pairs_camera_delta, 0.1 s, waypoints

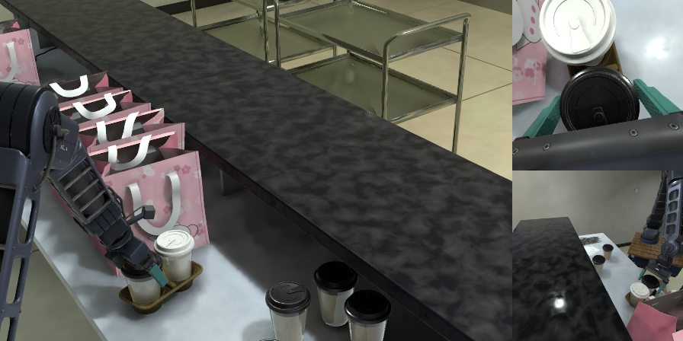R -248 225 1642, 34 63 70, 73 30 -62, 106. Camera 1884, -5 -88 -48

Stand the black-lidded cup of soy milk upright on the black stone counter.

position x=+0 y=-1 z=+0 rotation rx=-0.3 ry=+0.4 rz=+0.4 grip=-3
